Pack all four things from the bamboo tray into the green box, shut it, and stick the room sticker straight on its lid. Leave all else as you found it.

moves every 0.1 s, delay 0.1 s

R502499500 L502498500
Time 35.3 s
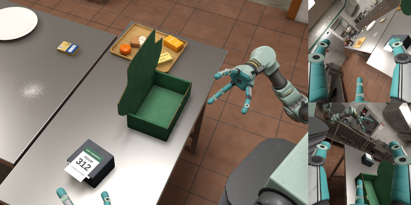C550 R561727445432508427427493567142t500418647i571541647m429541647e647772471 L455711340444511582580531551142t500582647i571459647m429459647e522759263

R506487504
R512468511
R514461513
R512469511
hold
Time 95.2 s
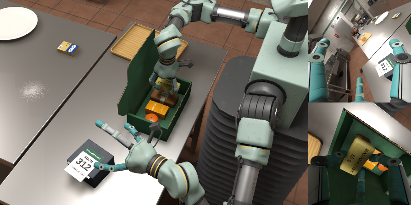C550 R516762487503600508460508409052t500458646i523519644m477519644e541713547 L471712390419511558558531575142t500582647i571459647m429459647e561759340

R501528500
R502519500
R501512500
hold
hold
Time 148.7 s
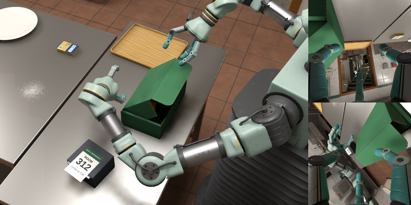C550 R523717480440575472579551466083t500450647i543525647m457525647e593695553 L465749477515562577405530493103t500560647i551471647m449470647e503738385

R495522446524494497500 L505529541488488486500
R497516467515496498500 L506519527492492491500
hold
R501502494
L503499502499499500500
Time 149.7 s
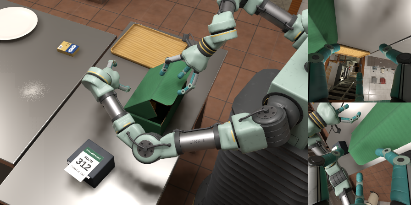C550 R521724461444583492583555488084t500450647i543525647m457525647e579682531 L465760492516571569415545473103t500560647i552470647m448470647e501739402

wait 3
R502509499 L503504498
R501519498 L505510497
R500531498 L506516495
R499539499 L506518495
R496542502 L505513497
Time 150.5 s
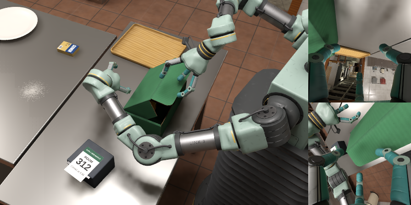C550 R521729460444583491583555488084t500450647i543525647m457525647e578685531 L466762491516571569415545473103t500560647i552470647m448470647e502741400

R493543505
R488541507501499499500
R484538508502498498500
R485535506504494495500 Li501499500
R488531504506492493500i502499501
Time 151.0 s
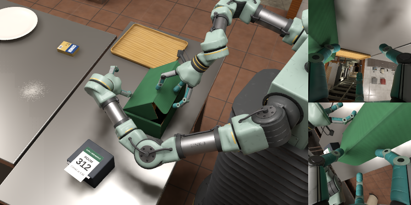C550 R518744462445583492584554489083t500450647i542526646m457525647e576695531 L467766490516571569415545473103t500560647i551471647m448470647e503743399

R494526501507490492500i503498501
R498520500506491493500i504497501
R500512499504493495500 Li502499499
Ri504496500
Rt500502500i505495500
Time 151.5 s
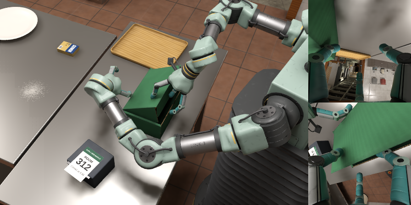C550 R515754462454588493589546501085t500449647i541528647m457525647e574699529 L467766490516571569415545473103t500560647i551470647m448470647e503743399

hold
Rt500503500i505494500
Ri505494500 Li503498500
Rt500503500i505494500
Ri505494500
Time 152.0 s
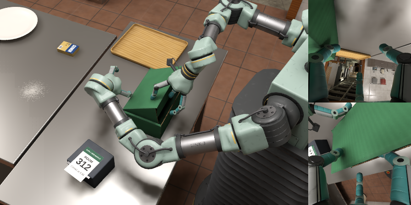C550 R515755462454589493589546502085t500449646i542527647m457525647e574699529 L467766491516571569415545473103t500560647i551471647m448470647e503743399

Rt500503500 Li503498500
Ri505494499 Li503498499
Rt500504500
Li503498499
Rt500504501
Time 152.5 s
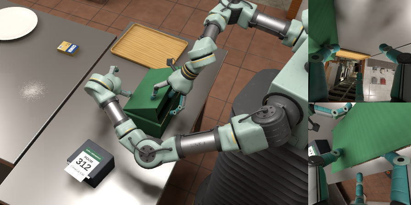C550 R515755462454589493589546502085t500449646i544525647m457525647e574699529 L467766491516571569415545473103t500560647i551470647m448470647e503743399

R502500500
R506505498502499499500
R512510495502500498500 Li504498500
R519513492502506498500i503495500
R524513489501512498500i502495500
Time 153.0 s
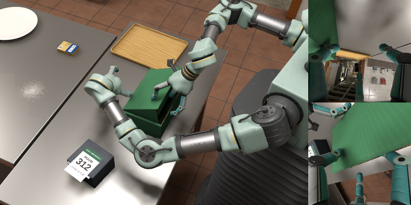C550 R516756462455589494589546503085t500450647i545524646m457525647e574700528 L467766491516571569415545473103t500560647i552470647m448470647e503743399

R525516488501517499500 Li503498499
R522519490501519500500t500505499i494497500m505497500 L502498499i499500500
R515523493501515500500t500507499i490497500m508495499 Li498501500
R509525497i490499499m508495499 Li497501500
R505526499t500500499i501504500m496502500 Li498501500
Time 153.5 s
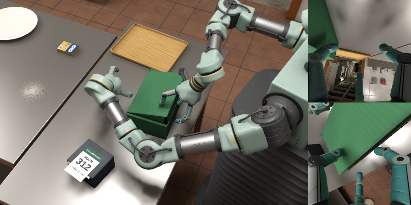C550 R523763458455589503588545486079t500450647i542521646m461523646e571701523 L467766490516571569415545473105t500560647i554469646m448470647e503743399

R503525501t500499500
R503519501
hold
Rm499501500
hold
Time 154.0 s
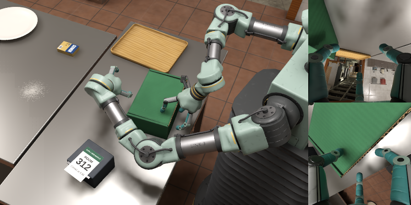C550 R524771458455589505588545483084t500449646i543525646m457524646e570706521 L467766490516571569415545473104t500560647i552470646m448470647e503743399

hold
R503488500t500505500i496498500m504498500 L497488502t500497499i496503500m503502500
R506476499t500512500i490494500m510494500 L493477503t500489499i489506500m510506500
R510465497t500512500i490494500m510494500 L488468502i489506500m510506500
R517462495t500512500i490494500m510494500 L486466499t500492500i489506500m510506500
